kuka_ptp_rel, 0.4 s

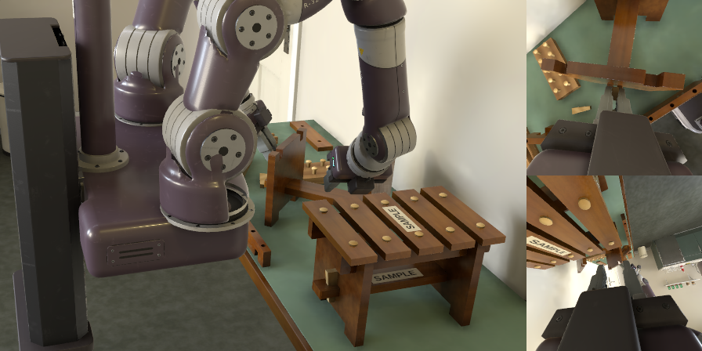R joints -3 15 38 114 85 47 23, 355 -10 296, 6 73 -68, -99 14 7, 32. L joints 53 37 50 71 73 33 -168, 408 457 152, 51 -19 -84, -67 -69 -25, 11. Torso joints 838. Base. Camera -192 -1052 842, 33 85 -42, 94 -34 5

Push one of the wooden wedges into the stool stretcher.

R: PTP_REL {A1 0.07, A2 -0.05, A3 0.10, A4 0.02, A5 0.01, A6 0.03, A7 -0.12}
L: PTP_REL {A1 -0.48, A2 1.09, A3 0.51, A4 -0.91, A5 1.65, A6 -0.49, A7 -0.93}
L: GRIP(0.0)
